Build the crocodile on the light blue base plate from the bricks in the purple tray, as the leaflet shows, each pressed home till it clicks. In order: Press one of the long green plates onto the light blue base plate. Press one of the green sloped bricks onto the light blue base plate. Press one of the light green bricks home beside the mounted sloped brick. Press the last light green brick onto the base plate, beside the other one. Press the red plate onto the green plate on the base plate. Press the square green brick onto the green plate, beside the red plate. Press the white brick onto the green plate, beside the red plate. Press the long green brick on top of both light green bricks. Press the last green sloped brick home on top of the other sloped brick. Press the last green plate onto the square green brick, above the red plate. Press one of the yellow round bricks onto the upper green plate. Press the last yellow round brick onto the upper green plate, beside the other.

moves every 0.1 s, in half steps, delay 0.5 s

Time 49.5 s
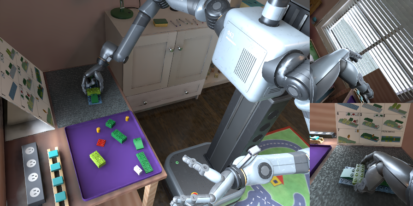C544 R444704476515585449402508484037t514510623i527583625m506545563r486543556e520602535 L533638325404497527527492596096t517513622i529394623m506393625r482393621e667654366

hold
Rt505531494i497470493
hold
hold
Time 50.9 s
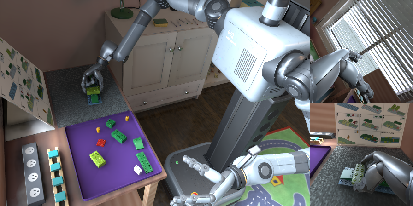C544 R444703476514585450401508485037t516510623i527583625m506545563r486543556e522603536 L533638325404497527527492596096t517513622i529394623m506393625r482393621e667654366

R500482506
R499486510
R499492508
hold
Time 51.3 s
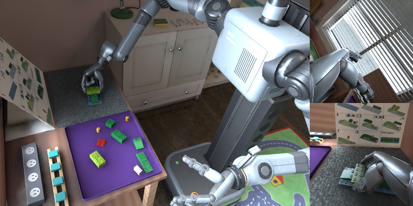C544 R444703476515585450401508485038t518510623i527583625m506545563r486543556e521602536 L533638325404497527527492596096t517513622i529394623m506393625r482393621e667654366

hold
hold
R501512496498498499500
R501524496496494499500
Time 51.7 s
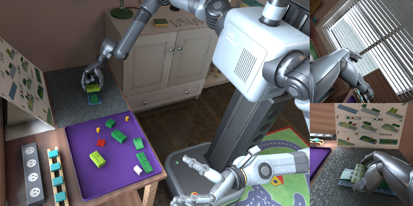C544 R444699478514585450401508485038t518510623i527583625m506545563r486543556e521597536 L533638325404497527527492596096t517513622i529394623m506393625r482393621e667654366

R501524496
R501520496
R503516497499500502500
R501510496
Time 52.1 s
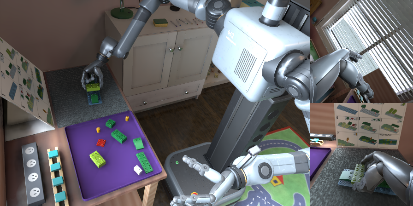C544 R444699478515585450401508485038t518510623i527583625m506545563r486543556e521597536 L533638325404497527527492596096t517513622i529394623m506393625r482393621e667654366

R501510498500500500500
R500510500
hold
hold
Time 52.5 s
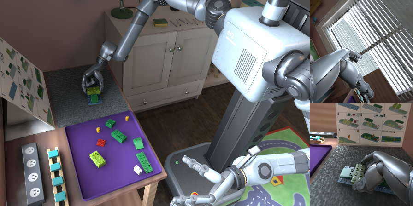C544 R444705477516584449402508482038t518510623i527583625m506545563r486543556e518599532 L533638325404497527527492596096t517513622i529394623m506393625r482393621e667654366

R500500500
hold
hold
hold
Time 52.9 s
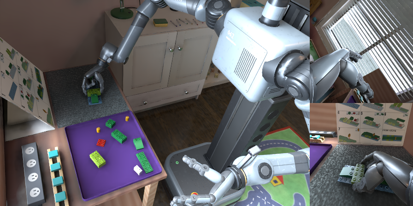C544 R444706476516584448402508482038t518510623i527583625m506545563r486543556e517601531 L533638325404497527527492596096t517513622i529394623m506393625r482393621e667654366

R500498500
hold
R499498497
R499502497499500502500
R498506499
R501512503
R501516503
R503520503
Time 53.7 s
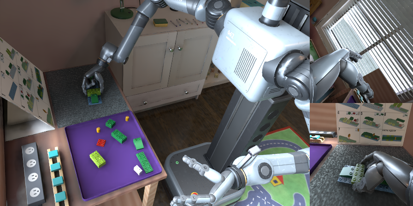C544 R444706476516584449402508482038t518510623i527583625m506545563r486543556e517601531 L533638325404497527527492596096t517513622i529394623m506393625r482393621e667654366

R505524504
R505528504
R505528504t502530495
R505532504t500531495
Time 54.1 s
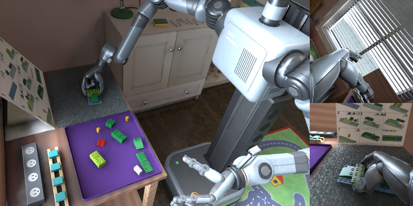C544 R444707476515584448402507482038t518509623i527583625m506545563r486543556e518602532 L533638325404497527527492596096t517513622i529394623m506393625r482393621e667654366

R504534506
R504534506
hold
hold
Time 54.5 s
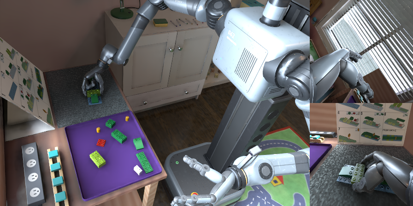C544 R444708476514584447402506482038t519509623i527582625m506545563r486543556e517603531 L534638325404497527527492596096t517513622i529394623m506393625r482393621e667654366

R503516503503500499500t500516499i499485499
R500502500500500500500t500499500i500499500
R499500497i500501500
Rt500499500i500501500
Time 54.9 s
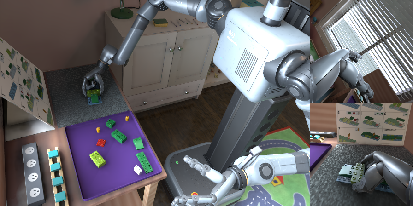C544 R444709476514584447402505482038t519509623i527582625m506545563r486543556e517604531 L534638325404497527527492596096t517513622i529394623m506393625r482393621e667654366

Rt500499500i500502500
Rt500498500i500502500
Rt500494500i501507500m500499504r500499504
R499500502t499496500i500505500m500500506r500497506
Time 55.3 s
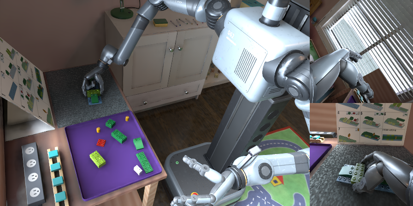C544 R444708476514583447402505482040t518507623i527583625m506545563r486543556e518604532 L533638325404497527527492596096t517513622i529394623m506393625r482393621e667654366

Rm500501507r500497507
Rt499500500m500500506r500499505
Rm500500505r500500504e508512509
Rm500499504r500500503e514520515
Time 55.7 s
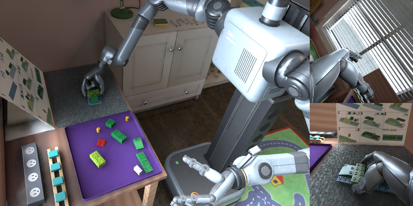C544 R444709476514584447402505482045t518504623i527587625m506544564r486543557e518604532 L533638325404497527527492596096t517513622i529394623m506393625r482393621e667654366

Re516522516
hold
Re511520510
Rt499499500i500501500
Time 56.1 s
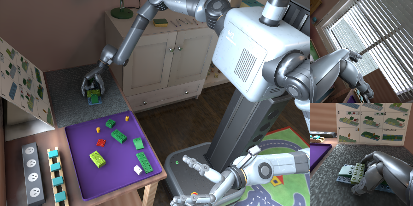C544 R444708476514584447402505482049t518502623i528590625m506544572r487540564e518604532 L533638325404497527527492596096t517513622i529394623m506393625r482393621e667654366

R500490500e515510513
R501472498e512494514
R506468483500508500500e520498521
R510468457500516500500e535522528
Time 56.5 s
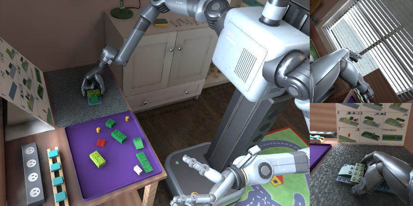C544 R444708476514584447402505482049t517502623i528590625m506544575r487540566e521607535 L533638325404497527527492596096t517513622i529394623m506393625r482393621e667654366

R517472440500522500500e542552526
R519472424500526500500e538568512
R517474411500530500500
R519478403500532500500
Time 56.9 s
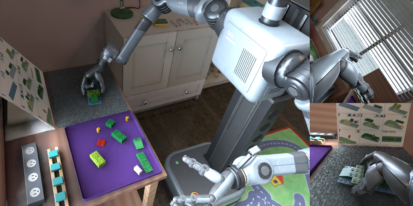C544 R444705476514584447402505483050t517501623i528591625m506544575r487540566e523609537 L533638325404497527527492596096t517513622i529394623m506393625r482393621e667654366

R520482399500532500500
R522486400500532500500
R522490400502532501500e484564434
R522494400502532501500e479558422
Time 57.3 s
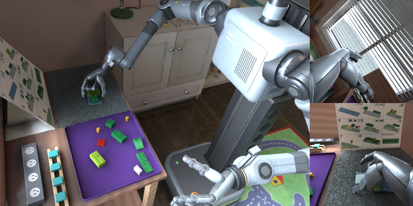C544 R448698459503584446400506504050t517501623i528591625m506544575r487540566e532622541 L533638325404497527527492596096t517513622i529394623m506393625r482393621e667654366

R522494400500530500500e481556410
R523496398500530500500e482550400
R522498400501532498500e484542389
R522500400501532498500e488532382
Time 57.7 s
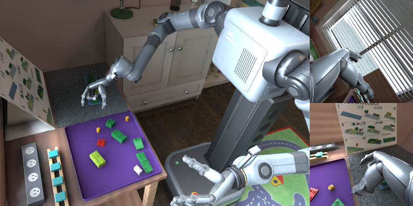C544 R453695440491584446404506526050t516501623i528591625m506544575r487540566e532634534 L533638325404497527527492596096t517513622i529394623m506393625r482393621e667654366

R522504400502530501500e493522375
R520506399502530501500e498512371
R522508402501532498500e505502369
R522512408499532497500e508488374
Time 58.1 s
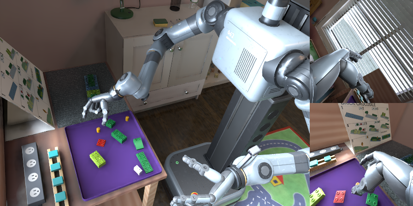C544 R457694418479584450412506548050t517501623i528591625m506544575r487540566e528646515 L533638325404497527527492596096t517513622i529394623m506393625r482393621e667654366

R519518422500530500500e512480386
R512520451500524500500e515482416
R506522477500516500500
R502516494
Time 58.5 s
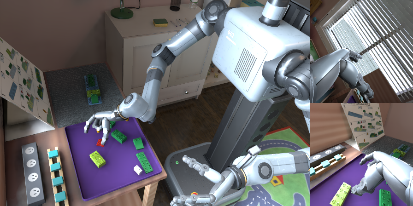C544 R462695396468584457426507567050t517501623i528591625m506544575r487540566e527652488 L533638325404497527527492596096t517513622i529394623m506393625r482393621e667654367

R500508500
hold
R500500500
hold
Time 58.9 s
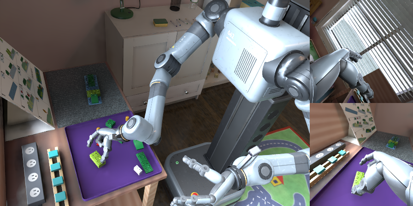C544 R466699382461585464442507581050t517501623i528591625m506544575r487540566e530648464 L533638325404497527527492596096t517513622i529394623m506393625r482393621e667654366

hold
R502506501501500498500
R506512500501498496500
R506518500
R504522499501498498500
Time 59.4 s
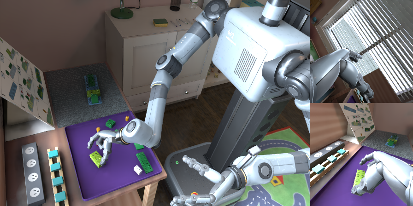C544 R466701382460584465443507582050t517501623i528591625m506544575r487540566e531648461 L533638325404497527527492596096t517513622i529394623m506393625r482393621e667654366

R502522501500498500500
R500516500
R500508500
R500502500
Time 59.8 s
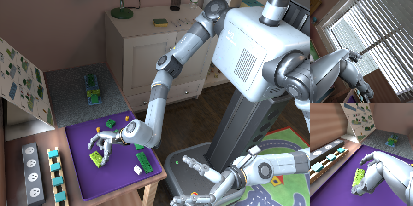C544 R467703382462585465442507581050t517501623i528591625m506544575r487540566e532648461 L533638325404497527527492596096t517513622i529394623m506393625r482393621e667654366

hold
hold
Rt500503500i500497500
Rt500509500i499492500
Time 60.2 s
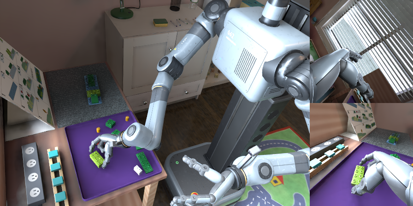C544 R467707382462585465441507581050t516501623i528591625m506544575r487540566e533649460 L533638325404497527527492596096t517513622i529394623m506393625r482393621e667654366

Rt500512500i499488500
Rt501503500i500497500
Rt501512500i499488499m500500498r500500498
Rt502524498i498477497m500500497r500500497
Rt502532495i498469494
Rm500500497r500500497
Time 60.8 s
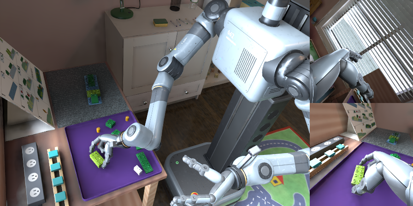C544 R467707382462585464441507581045t517504623i527588625m506544575r487540566e533649460 L533638325404497527527492596096t517513622i529394623m506393625r482393621e667654366

Rt504533494i498469493m500500497r500500497
Rm500500497
Rm500500497r500500497
hold
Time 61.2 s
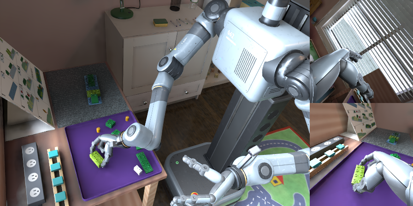C544 R467707382462585464441507581038t516509624i527583625m506544573r487540565e533649460 L533638325404497527527492596096t517513622i529394623m506393625r482393621e667654366

Rm500500497r500501497
R500492500
R500476500m500500497
R496460513500494500500t506532494r500501499
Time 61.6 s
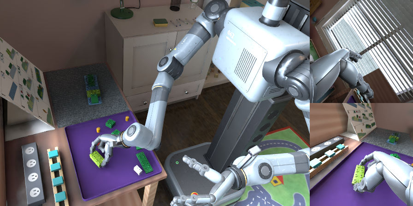C544 R467707382462585464441508581037t515510624i527583625m506544569r487540561e533649460 L533638325404497527527492596096t517513622i529394623m506393625r482393621e667654366

R489454539500486500500
R484460566500480500500t507532494m500501499r500501499e471510600
R480468588500474500500e475506622
R478478598500470500500e487502630
R478482600498470499500e495494629
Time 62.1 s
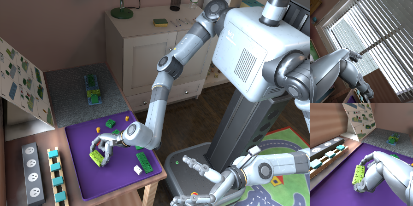C544 R467703382462585464441508580036t514510624i527583625m506544565r487541558e532649463 L533638325404497527527492596096t517513622i529394623m506393625r482393621e667654366

R478486598498472499500e501484625
R478490600500472500500e507474620
R476490599500470500500e513464614
R475492601499470497500e517454609
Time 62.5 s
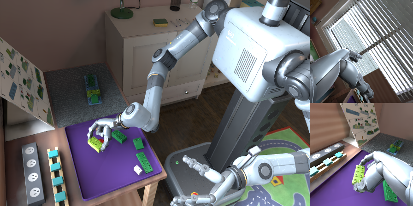C544 R464696395468585459430507571037t515510624i527583625m506545564r487542557e527651481 L533638325404497527528492596096t517513622i529394623m506393625r482393621e667654366

R475494601499470497500e520448599
R476496599500470500500e521442589
R476498599500472500500e521436578
R476500599499472497500e518432567
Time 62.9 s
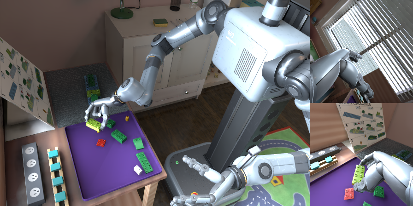C544 R458693416477585453416508554037t515510624i527583625m506545564r487542557e526648508 L533638325404497527528492596096t517513622i529394623m506393625r482393621e667654366

R476502599499470497500e514428555
R473502601500470500500t507532494i497468493r500501500e507426542
R476504597500472500500e501426530
R476506591498472499500e491422516
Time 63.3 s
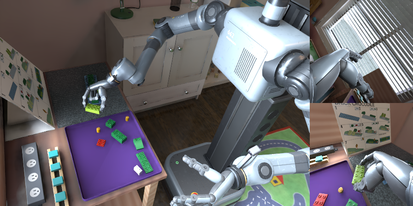C544 R453691438490585449406509533037t515510624i527583625m506545564r487542557e530636531 L533638325404497527528492596096t517513622i529394623m506393625r482393621e667654366

R479508584499474497500e475422498
R483508566500482500500e474436489
R486510548502486501500e479466487
R490512543503486499500e490496492
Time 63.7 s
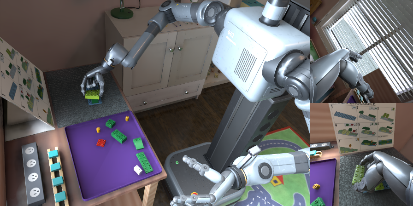C544 R448692460502585448401510512037t515510624i527583625m506545564r486542557e533621543 L533638325404497527527492596096t517513622i529394623m506393625r482393621e667654366

R494514532501486498500e501520498
R498522520498488499500
R499522510500492500500
R499514504
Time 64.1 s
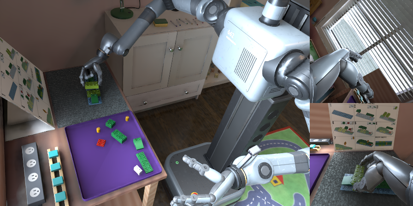C544 R443694479512585449401510492037t517510624i527583625m506545564r486543557e528604543 L533638325404497527527492596096t517513622i529394623m506393625r482393621e666654367

hold
hold
hold
hold
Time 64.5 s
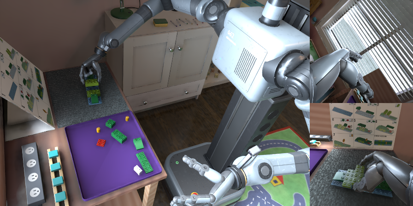C544 R441697485517585449402510484037t517510624i527583625m506545564r486543557e528608543 L533638325404497527527492596096t517513622i529394623m506393625r482393621e667654366

R501512504
R502522507499500502500
R502526507
R501524504
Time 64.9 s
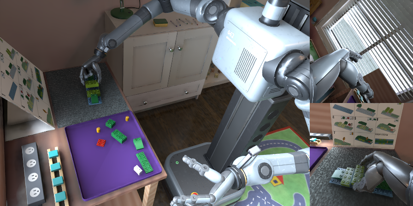C544 R441698486517585450402510483037t517510624i527583625m506545564r486543557e528609542 L533638325404497527527492596096t517513622i529394623m506393625r482393621e667654366

R499514504
R499506504
R499504504
R500506500
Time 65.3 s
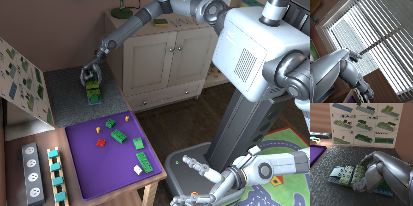C544 R441701487517585450402509483037t517510624i527583625m506545564r486543557e528611542 L533638325404497527527492596096t517513622i529394623m506393625r482393621e667654366

hold
hold
hold
R502498501
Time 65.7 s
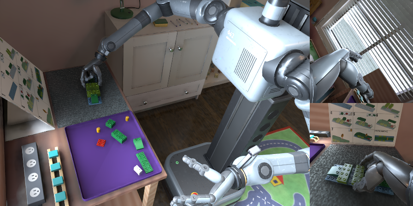C544 R441704488517585450402509483037t517510624i527583625m506545564r486543557e528614541 L533638325404497527527492596096t517513622i529394623m506393625r482393621e667654366

R502498501502502501500
hold
R501500498
R500506500
R502512501t504532494
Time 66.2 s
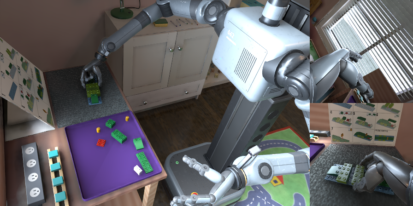C544 R441705488517585450402509483037t517510624i527583625m506545564r486543557e528614541 L533638325404497527527492596096t517513622i529394623m506393625r482393621e667654366

R503516503
R503522503
R503526503
R505528504
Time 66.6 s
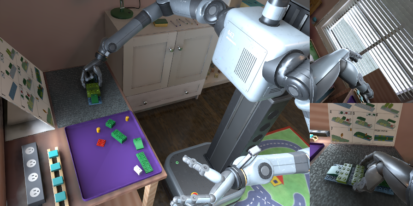C544 R441705488516585451402509484037t517510624i527583625m506545564r486543557e528613541 L533638325404497527527492596096t517513622i529394623m506393625r482393621e667654366

R505530504
R505534504t501533494i497469493
R506536506
R506536506
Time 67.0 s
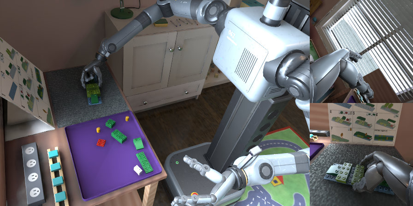C544 R441706488515585450402508484038t517510624i527582625m506545564r486543557e528616541 L534638325404497527527492596096t517513622i529394623m506393625r482393621e667654367

hold
hold
R503514503501500498500t501525496i498477496
R500502500t500509500i499492500
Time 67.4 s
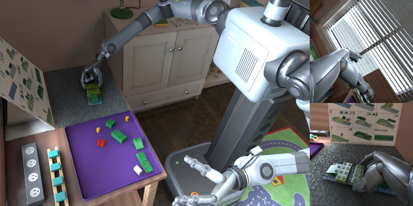C544 R441707488515585450402507484038t518510624i527582625m506545564r486543557e528617540 L534638325404497527527492596096t517513622i529394623m506393625r482393621e667654367

R498500499500500500500t500499500i500500501
Rt501499500i500501500
Rt501499500i500501500
Rt500498500i500502499
Rt500495500i500505500m500500502r500499501
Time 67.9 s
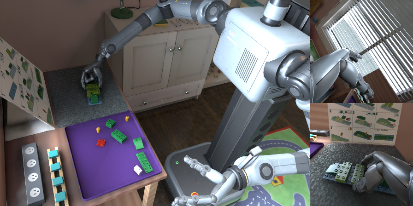C544 R441707488515585449402508484038t517509624i527583625m506545564r486543557e528616541 L534638325404497527527492596096t517513622i529394623m506393625r482393621e667654366

Rt500495500i501506500m500499505r500499505
Rt500497500i501504500m500500506r500497507
Ri500501500m500500506r500498507
R500494500m500500506r500499505
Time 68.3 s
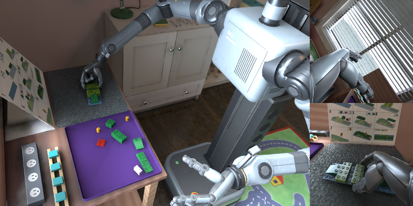C544 R441707488515585449402507484041t518507624i527585625m506545564r486543557e529616541 L533638325404497527527492596096t517513622i529394623m506393625r482393621e667654366

R500486500r500500503
R500478500m500500503
R502472501r500500501
R500478500m500500501
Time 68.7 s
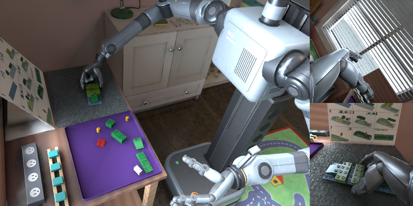C544 R441707488515585449402507484048t517502624i528590625m506544568r487541561e529616541 L533638325404497527527492596096t517513622i529394623m506393625r482393621e667654366

hold
hold
hold
Ri500501500
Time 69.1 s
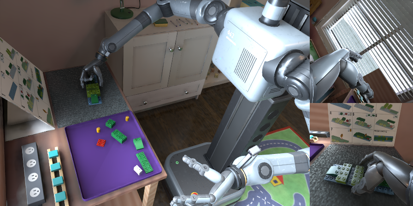C544 R441704488515585449402507484048t517502624i528590625m506544574r487540566e529614542 L533638325404497527527492596096t517513622i529394623m506393625r482393621e667654366

Rt499496500i500506500
Rt499490500i501511500
Rt500487498i501512499
Rt500489498i501509499
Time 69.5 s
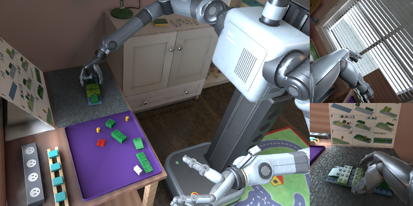C544 R441702488515585449402507484048t517502624i528590625m506544575r487540566e529612542 L533638325404497527527492596096t517513622i529394623m506393625r482393621e667654366

hold
hold
hold
hold
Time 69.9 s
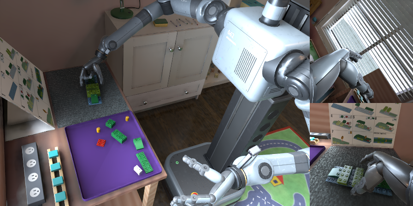C544 R441702488515585449402507484060t516495624i528599625m506544575r487540567e529612542 L533638325404497527527492596096t517513622i529394623m506393625r482393621e667654366

R502500492504504501500t500511502i499495501
R504500487508506502500t500516501i499490501
R505498485510508503500t500517497i499490500
R508498475508508502500t500512493i499492499
R514496458506506502500t501512486i500493494
